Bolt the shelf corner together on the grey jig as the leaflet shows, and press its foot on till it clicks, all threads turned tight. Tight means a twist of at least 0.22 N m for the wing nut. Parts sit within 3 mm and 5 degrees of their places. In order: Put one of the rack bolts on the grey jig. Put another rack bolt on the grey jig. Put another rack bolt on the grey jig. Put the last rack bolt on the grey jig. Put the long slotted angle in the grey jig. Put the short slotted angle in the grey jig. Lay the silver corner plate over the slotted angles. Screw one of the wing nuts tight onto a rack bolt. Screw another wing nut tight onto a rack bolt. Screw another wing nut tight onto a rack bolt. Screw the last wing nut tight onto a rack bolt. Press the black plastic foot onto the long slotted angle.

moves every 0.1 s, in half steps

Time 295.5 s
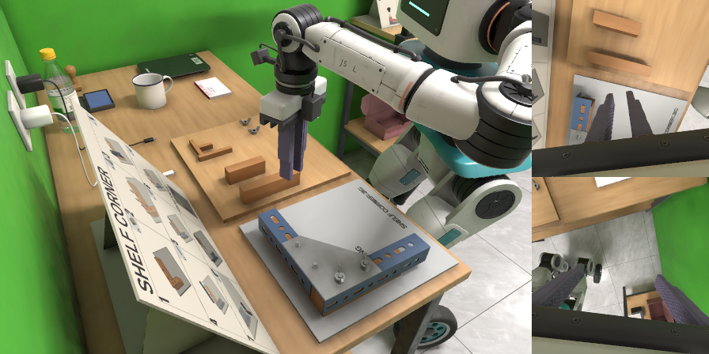C539 R520566556500600500489500599128e572531599 L510614396501600499558500581023e567558346

L470500602502448502500
L470500602502448502500
L470500602500448500500
L470500602500450500500e439492573
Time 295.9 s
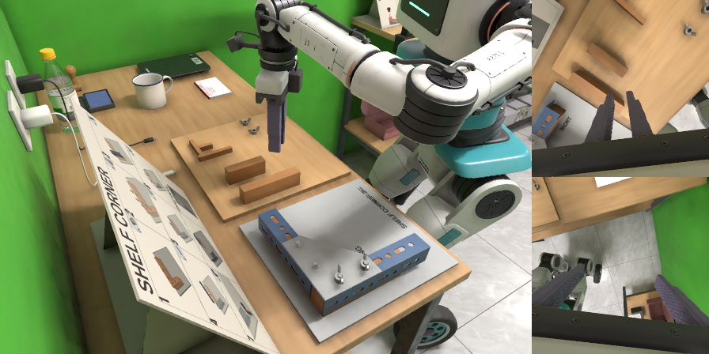C539 R520566556500600500489500599128e572531599 L503614419501600499522500598023e552559360

L470500602502450502500
L470498602502448502500
L470500602500448502500
L470502602500450502500
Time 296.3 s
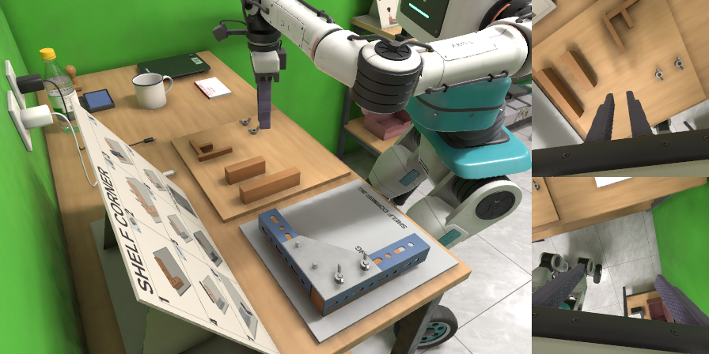C539 R520566556500600500489500599128e572531599 L496614441500600499483501599023e541558379

L470502600500452500500
L473508587502456500500
L477522571502464502500
L485534548500474502500
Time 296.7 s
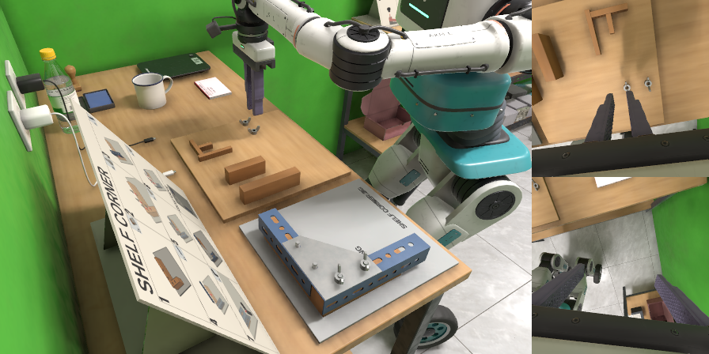C539 R520566556500600500489500599128e572531599 L491617459501600500454501589023e535559398

L493542527500486502500
L497540510e501516506
L498530502e502510498
L500518500e502506496
